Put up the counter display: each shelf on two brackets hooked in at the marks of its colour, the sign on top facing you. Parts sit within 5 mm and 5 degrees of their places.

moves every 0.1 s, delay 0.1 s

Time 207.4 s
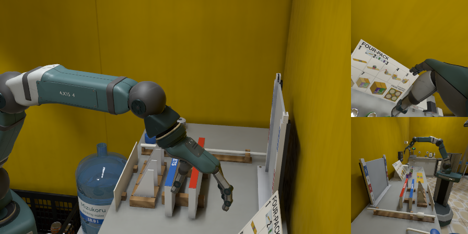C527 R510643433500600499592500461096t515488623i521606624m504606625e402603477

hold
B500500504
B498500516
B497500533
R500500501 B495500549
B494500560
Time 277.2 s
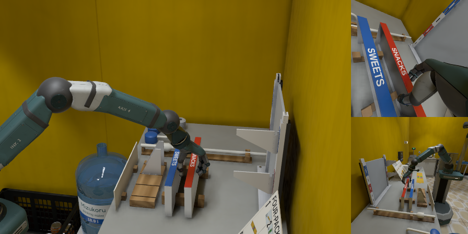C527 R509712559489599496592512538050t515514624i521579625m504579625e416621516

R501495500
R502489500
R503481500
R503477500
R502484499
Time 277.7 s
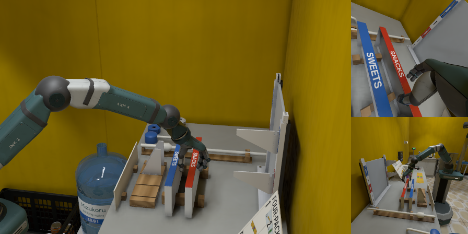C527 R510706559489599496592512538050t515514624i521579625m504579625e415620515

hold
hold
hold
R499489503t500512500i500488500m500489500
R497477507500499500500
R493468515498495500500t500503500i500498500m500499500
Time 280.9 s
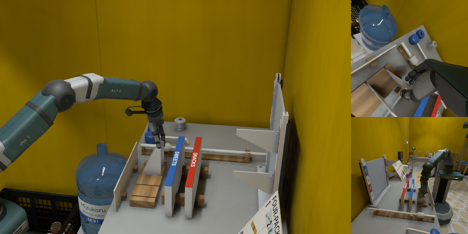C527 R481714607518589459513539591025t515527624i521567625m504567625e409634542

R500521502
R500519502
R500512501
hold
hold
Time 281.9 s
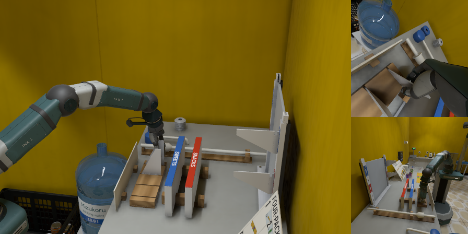C527 R481725608519589459513539591004t516535625i521555623m504553620e411638544

Rt500506500i498482490m501484488
Rt500509499i498482489m500484487
Rt500512497
Rt500516496
Rt501518495m500487491
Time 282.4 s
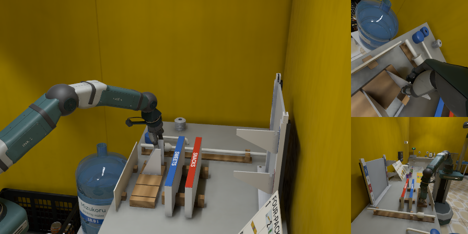C527 R481724610520590461514537592000t516535625i521549620m505549616e410638544

Rt501519493
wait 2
R501499494501501499500
R501496494504500496500
R500494494505500494500
R501494494506500493500
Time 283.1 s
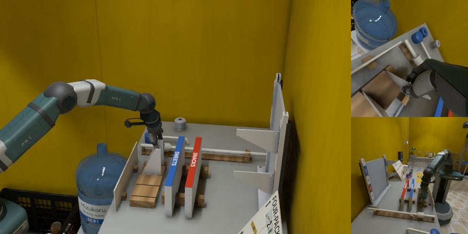C527 R480724610523590464515534593000t516536625i521548620m505548616e409635543

R501493496507500493500
R501491497506499493500
R501488497504499495500
R501485498503499496500
R501481499502500497500t499507499
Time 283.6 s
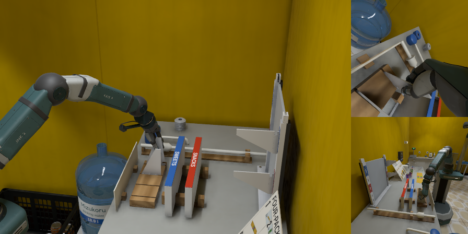C527 R481720609534590474517521596000t516534625i521546619m505546615e405626539

R500477499502500498500t499510498
R500473499501499498500t500515496
R500468499501498497500t501523493i499491493m500492493
R499460498501497496500t502529490i499489492m500491492
R499453497501496494500t503534486i499488491
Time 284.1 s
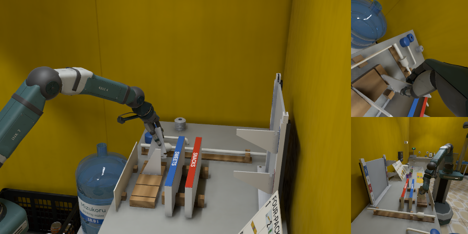C527 R481708609539589477516517597000t515530626i520542616m505542613e401620535

R500448495502496493500
R501449492502496493500t498510497
R503454482502496490500t499515496
R506463471502495486500t500522493
R509478458502496482500t502531490
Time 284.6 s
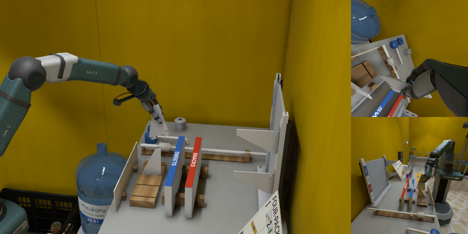C527 R482682605552584484511512599000t515529626i520540615m505541612e393609526

R511491451502497480500t503535488
R512498448501499479500t503535487
R513498448500500479500
R513498447498501479500
R514499447497502478500
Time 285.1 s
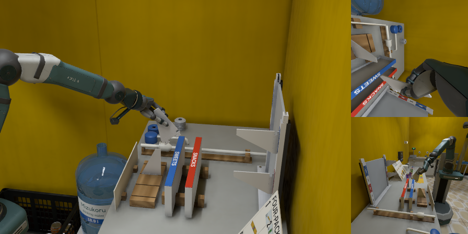C527 R488675581579560489509505599000t515530626i520541615m505542612e383600511

R514499447496503478500
R514499448495504478500
R514499448495505478500
R515499448494506478500
R516500448493508478500
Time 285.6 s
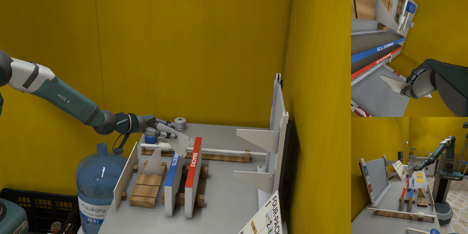C527 R496673555595524482517507598000t515530626i520541615m505542612e382598504

R516500448492509479500
R515500450491509480500
R513499454492509481500
R511500463493508485500
R509500473495506489500
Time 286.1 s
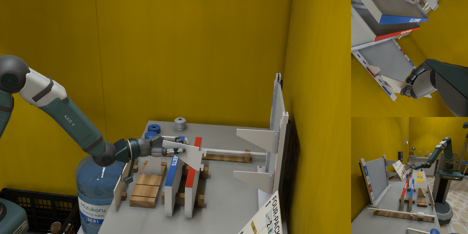C527 R503672529593485468534511594000t515530626i520541615m505542612e393602503

R505499484497504494500
hold
hold
hold
R501500500
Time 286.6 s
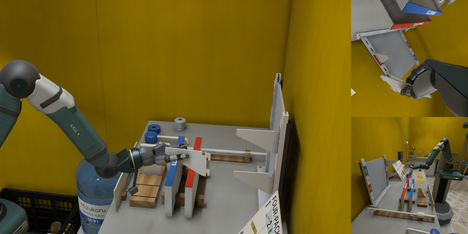C527 R505671521589474464540511591000t515530626i520541615m505542612e398604502

B506500502
B516500504
B528500506
B539500508
B549500511
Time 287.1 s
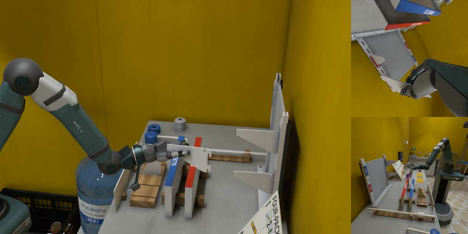C527 R506671528590474464539511591000t515530626i520541615m505542612e400604508

B556501513
B562501514
B566501514
B569501514
B568501515
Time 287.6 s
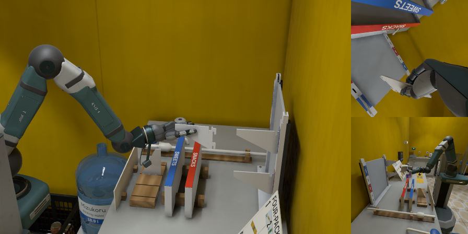C527 R513671564591474469535511593000t515530626i520541615m505542612e407604539

B565501514
B561501513
B555501511
B546500509
B536500507
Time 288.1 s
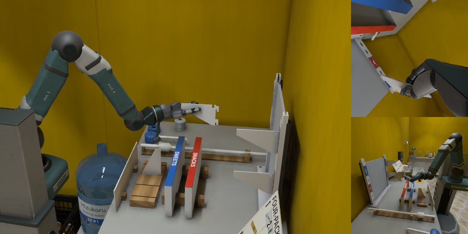C527 R518671605593474473530512595000t515530626i520541615m505542612e413604574

B525500506
B514500504
hold
hold
hold
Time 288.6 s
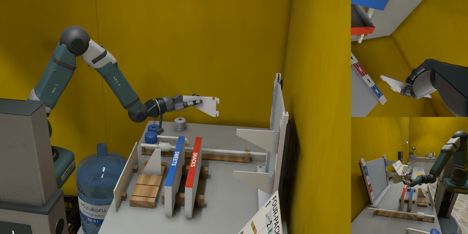C527 R519671618593474475529511595000t515530626i520541615m505542612e415604586

hold
hold
hold
R511500498500501500500
R523501497500502500500
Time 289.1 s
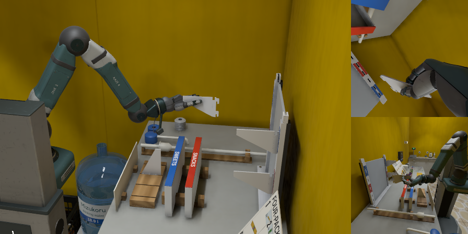C527 R519671618593474475529511595000t515530626i520541615m505542612e415604586

R536502496501503500500
R543502495501503500500
R548502494500504501500
R550502493500504501500
R550502493501503500500
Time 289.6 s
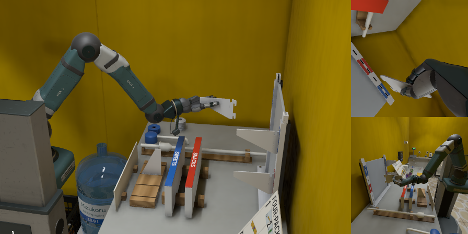C527 R538672615592475470534511593000t515530626i520541615m505542612e425611587

R550504494501503500500
R546508495501503501500
R539513495
R525520497500501500500
R511525500
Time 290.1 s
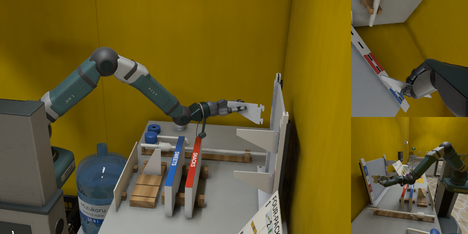C527 R562676612590476464539510592000t515530626i520541615m505542612e439624587

R503526501500500500500
R501525500
R501523500
R501520500
R500512500
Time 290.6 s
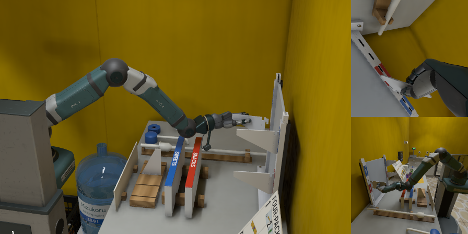C527 R566689612590476463540509591000t515530626i520541615m505542612e446633589

R500504500
hold
hold
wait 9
R500501501502500500500
R501502502505499500500
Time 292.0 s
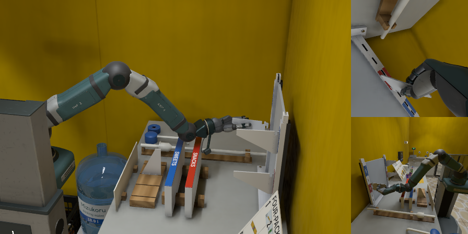C527 R566692612590476463540509591000t515530626i520541615m505542612e447635589

R501502503506499500500
R501501504505499500500
R501501504505499499500
R500501503505499499500
R500501502503499500500
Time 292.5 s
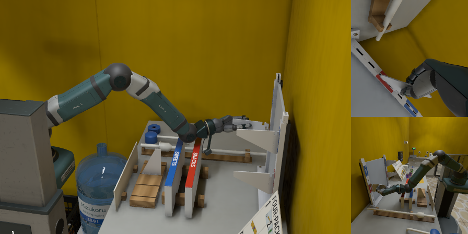C527 R567693613590479463538501592000t515530626i520541615m505542612e448637590

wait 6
R500500500
R500500499
R501500499500500500500
R502500500
R503500500
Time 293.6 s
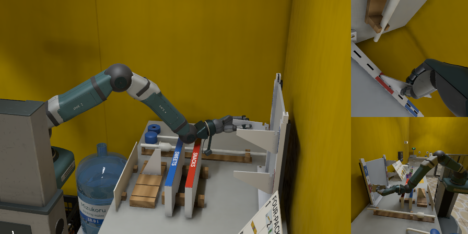C527 R567694613591480463538498593000t515530626i520541615m505542612e448637590

hold
R502499500
R502499501
R503499500500500500500
R504499500
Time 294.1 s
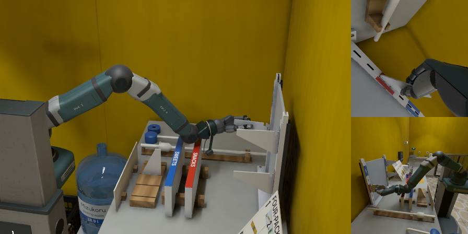C527 R568694613591480463538498593000t515530626i520541615m505542612e449638590

hold
R501500500
hold
hold
R501499499
R502499499
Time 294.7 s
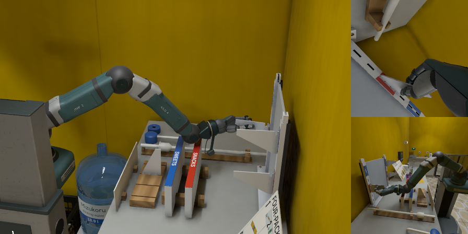C527 R569694613591480463538498593000t515530626i520541615m505542612e449639590

R503500499500500500500
R503500499
R502500499
hold
hold
R501501500500500501500
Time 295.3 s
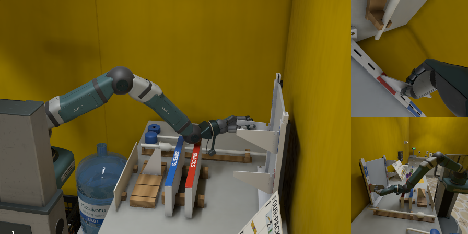C527 R570694613590480462538498592000t515530626i520541615m505542612e449640590

R500502500
R500504500500500502500
R501505500501500503500
R501505500501500503500
R501505499500500503500
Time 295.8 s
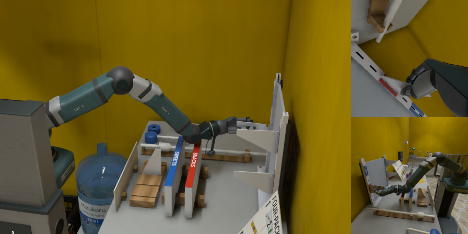C527 R571696613591483462538499592000t515530626i520541615m505542611e449640590

R501505499500500503500
R501504499500500503500
R501503498
R501502497
R501502497
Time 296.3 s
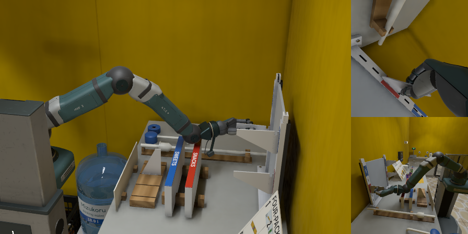C527 R571698613592486462538500592000t514531626i520541615m505542611e449640589

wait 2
Rt499504499i500494496m500495497
R501501497t500499500i500499500m500499500
R501500497t500498500i500502501m500502501
Rt500497500i500504501m500505501
R500498497t501492499i501514504m500512505
R499498498t501494498i501523507m500515509
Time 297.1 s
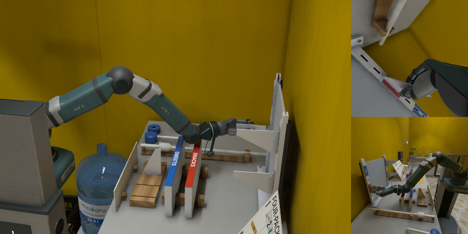C527 R571698612592487462538500592003t514527626i520545617m505545612e449639589

R498496499t501498498i501521507m499514509
R499492499500500500500t500503499i500510504m499512507
R498483499i500503502m499508504
R497476499m500505503
R493473499i500501501m500503502
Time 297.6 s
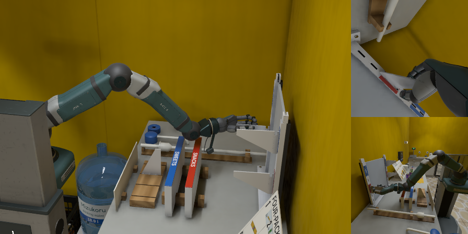C527 R570692611591487462539500592025t515525624i521566625m504565624e448636589

R488472499t500501500
R475471498
R462473496500499501500
R450478492500499506500
R445485489499499513500
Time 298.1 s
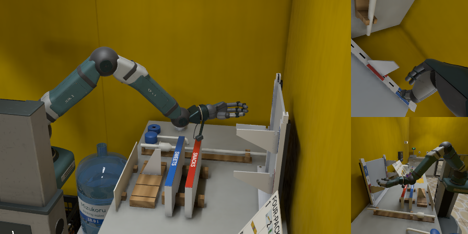C527 R557678610592488463537501593026t515526624i521567625m504567625e438622587

R442494485498500521500
R442503483497501527500
R443508482497502531500
R444509482497502532500
R444509483497503532500
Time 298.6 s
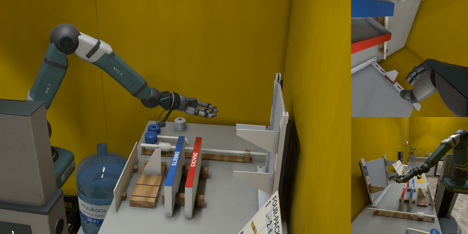C527 R527679603589526462533521592026t515526624i521567625m504567625e410601579

R444510483497503531500
R444512482496504530500
R445515482496504529500
R446518483496504527500
R448519484496505525500
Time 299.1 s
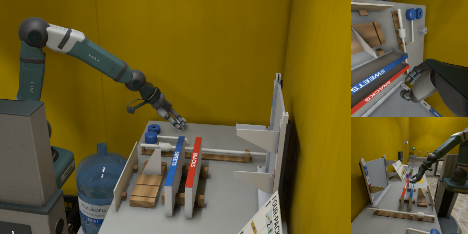C527 R497687593563563455522542588026t515526624i521567625m504567625e388594573

R454520485497504522500
R462521488497504518500
R476523493498503511500
R488522497499501505500
R495515499
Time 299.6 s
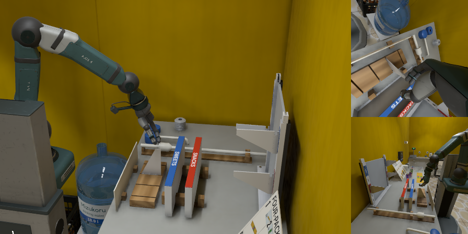C527 R477698587540576449513551585026t515526624i521567625m504567625e384594572

R499505500500500501500
hold
hold
hold
R500509506501501500500
R501518511
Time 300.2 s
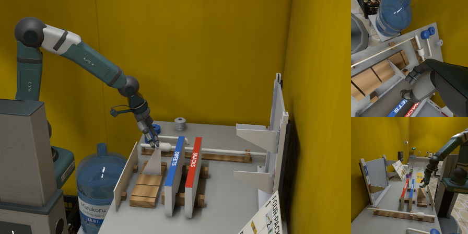C527 R476701587539576448512551585026t515526624i521567625m504567625e385594572

R502524510501500501500
R501526507
R499531502i500507501m500508503
R500535499i500510503m500514507
R501526500i500502500m500503501
